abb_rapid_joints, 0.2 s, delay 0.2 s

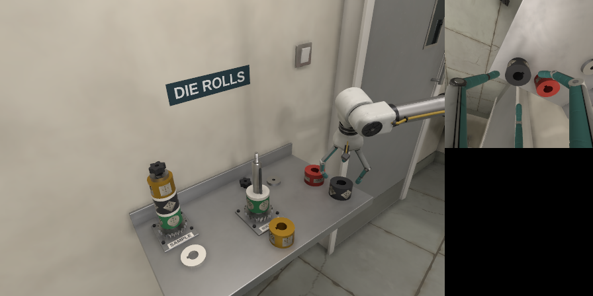R joints 100 73 -103 133 70 -92 58, 494 -387 902, 16 -26 -95, 99 5 16, 100, tips 0 -56 200, 49 28 200, -48 28 199. Torso joints 309. Base. Camera 67 322 1444, 76 -43 -48, -54 -84 -10
MoveAbsJ [100.3,73.4,-103.2,132.7,70.3,-92.1,58.3], vmax, fine, tool0;
g_MoveTo 99.6;
Set_thumb [0.0,-56.4,199.7];
Set_index [48.7,28.3,199.5];
Set_middle [-48.4,28.0,199.3];
Set_torso [309.2];
Set_base [0.0,0.0,0.0];

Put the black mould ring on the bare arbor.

MoveAbsJ [98.2,73.7,-104.4,132.5,67.7,-90.4,58.7], vmax, fine, tool0;
g_MoveTo 100.1;
Set_thumb [0.0,-56.3,199.3];
Set_index [49.1,28.4,199.2];
Set_middle [-49.0,28.6,199.2];
Set_base [0.0,0.1,0.0];
